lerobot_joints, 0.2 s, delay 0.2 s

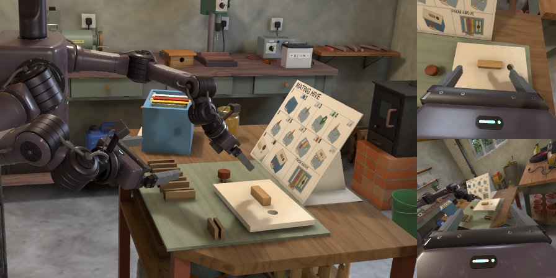R joints 116 134 -91 103 -66 59 -115, 322 -508 371, 77 63 -15, 55 -76 -34, 110. L joints 82 10 -87 72 -69 -46 -31, 661 -2 170, 67 8 -74, 12 -99 -1, 110. Torso joints 816. Base. Camera 175 -1636 792, 21 93 -31, 98 -21 5
{"right_j1.pos": 116.2, "right_j2.pos": 134.2, "right_j3.pos": -91.0, "right_j4.pos": 102.8, "right_j5.pos": -65.6, "right_j6.pos": 59.0, "right_j7.pos": -114.7, "right_grip.pos": 100, "left_j1.pos": 82.3, "left_j2.pos": 9.7, "left_j3.pos": -87.3, "left_j4.pos": 72.4, "left_j5.pos": -68.8, "left_j6.pos": -46.2, "left_j7.pos": -30.8, "left_grip.pos": 100, "t1.pos": 816.4, "forward.pos": 0.0, "left.pos": 0.0, "turn_left.pos": 0.0}

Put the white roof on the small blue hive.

{"right_j1.pos": 116.3, "right_j2.pos": 134.3, "right_j3.pos": -90.9, "right_j4.pos": 102.9, "right_j5.pos": -65.7, "right_j6.pos": 59.0, "right_j7.pos": -114.6, "right_grip.pos": 100, "left_j1.pos": 78.4, "left_j2.pos": 4.5, "left_j3.pos": -92.3, "left_j4.pos": 61.5, "left_j5.pos": -56.3, "left_j6.pos": -44.9, "left_j7.pos": -38.7, "left_grip.pos": 100, "t1.pos": 815.8, "forward.pos": 0.0, "left.pos": 0.0, "turn_left.pos": 0.0}
